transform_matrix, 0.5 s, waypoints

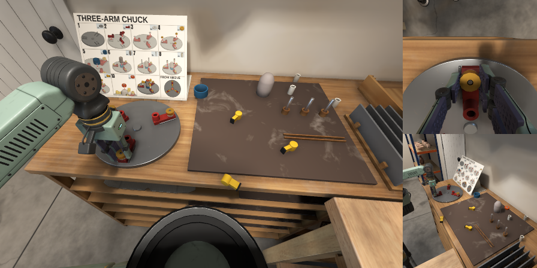R 523 215 909, 0 0 -100, 14 99 1, 28. Camera 232 -4 1337, 63 -4 -78, -6 -100 0
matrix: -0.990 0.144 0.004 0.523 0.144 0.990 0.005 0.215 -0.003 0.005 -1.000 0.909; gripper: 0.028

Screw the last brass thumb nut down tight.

matrix: -0.988 0.154 0.004 0.523 0.154 0.988 -0.004 0.214 -0.004 -0.004 -1.000 0.909; gripper: 0.038
